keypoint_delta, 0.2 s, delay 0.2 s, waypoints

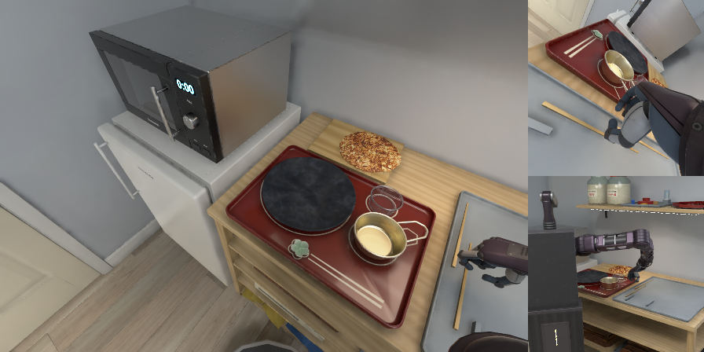R 431 493 170, 1 100 0, -71 1 70, 8, tips 15 25 90, 15 54 91, 5 36 63, -8 34 55, -17 33 50. Base. Head -10 48. Camera 1381, 0 75 66, 100 0 0

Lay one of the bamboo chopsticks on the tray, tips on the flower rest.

R507502493502501498494500503t500500500i500500500m500500500r500500500l500500500 B500500500
